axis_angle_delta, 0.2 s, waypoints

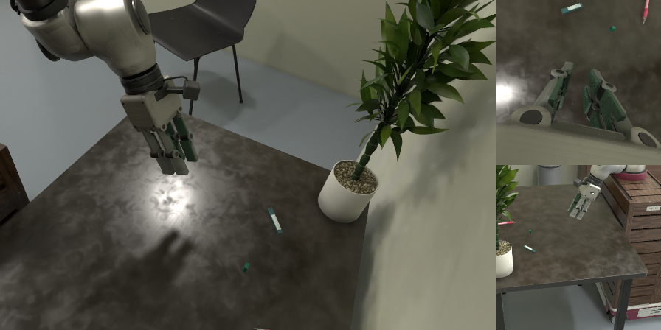R 662 354 883, 45 0 -90, 0 -100 0, 28. Camera 863 -62 1353, -12 70 -70, 92 35 18

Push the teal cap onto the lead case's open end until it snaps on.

position: 4.6 -1.9 -1.1; rotation: 0.11 -0.99 0.08 6.2
